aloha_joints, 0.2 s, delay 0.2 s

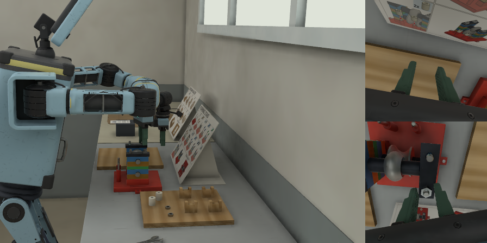R joints 100 8 -92 92 88 -88 -106, 415 30 162, 0 -1 -100, -18 98 -1, 28. L joints 105 33 -111 79 -83 71 36, 546 226 100, 1 0 -100, -14 -99 0, 35. Torso joints 501. Base. Camera 70 -1742 648, 27 94 -22, 96 -27 3
[1.839, 0.574, -1.943, 1.375, -1.452, 1.246, 0.631, 0.32, 1.751, 0.141, -1.610, 1.608, 1.538, -1.542, -1.850, 0.26, 0.501, 0.000, 0.000, 0.000]

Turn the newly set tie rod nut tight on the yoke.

[1.838, 0.573, -1.943, 1.375, -1.452, 1.246, 0.631, 0.32, 1.748, 0.142, -1.606, 1.611, 1.534, -1.546, -2.481, 0.06, 0.501, 0.000, 0.000, 0.000]
